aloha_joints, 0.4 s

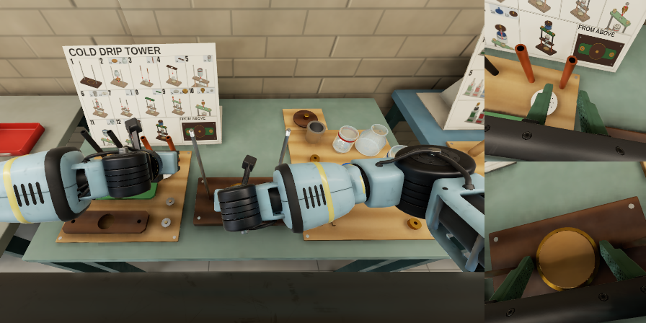R joints 90 13 -101 108 -149 89 -78, 442 4 33, 52 0 -85, -1 -100 0, 97. L joints 88 49 -91 121 18 -73 85, 532 204 94, 71 1 -70, 0 -100 -1, 37. Torso joints 422. Base. Head 0 55. Camera 178 0 571, 57 0 -82, 0 -100 0
[1.544, 0.860, -1.583, 2.112, 0.318, -1.270, 1.478, 0.33, 1.569, 0.232, -1.755, 1.893, -2.608, 1.553, -1.367, 0.88, 0.422, 0.000, 0.000, 0.000, -0.001, 0.960]

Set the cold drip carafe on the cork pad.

[1.544, 0.860, -1.583, 2.113, 0.318, -1.271, 1.478, 0.33, 1.591, 0.242, -1.736, 1.980, -2.581, 1.622, -1.340, 0.88, 0.422, 0.000, 0.000, 0.000, -0.001, 0.960]
